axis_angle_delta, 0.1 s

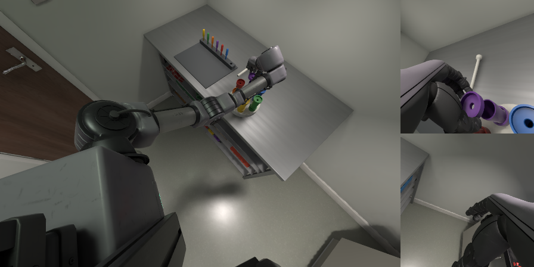R 486 -386 1225, 0 0 -100, 100 0 0, 96, tips 15 -12 123, 26 105 124, 5 106 125, -16 106 122, -40 102 103. L 657 477 1026, -6 3 -100, -48 -87 0, 41, tips 15 -17 125, 23 -73 125, 5 -72 126, -12 -42 56, -28 -39 51. Base. Head 69 69. Camera 180 52 1613, 13 34 -93, 93 -36 0

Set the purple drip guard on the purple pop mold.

right position: 0.0 0.0 0.0; rotation: 0.96 -0.25 0.10 0.1
left position: 0.8 -0.9 -1.7; rotation: 0.00 0.00 -1.00 1.5; gripper: 2.6; thumb: 0.1 -1.0 -0.1; index: 0.0 0.5 -0.1; middle: 0.0 0.4 -0.1; ring: 0.0 0.0 0.0; little: 0.0 0.1 0.1
base: 0.0 0.0 0.0
